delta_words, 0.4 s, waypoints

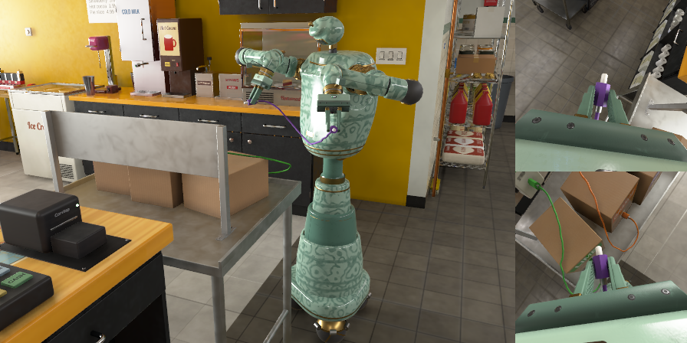R -32 362 2025, -48 86 -20, -37 1 93, 25. L 250 367 1509, -6 77 -63, -100 -1 9, 23. Base. Camera 750, -1 33 95, 100 2 0

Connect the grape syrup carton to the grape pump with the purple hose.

R left 2 away 1 tipaway 0 close 24 L left 1 up 1 away 1 tipaway 0 close 23 B515478501
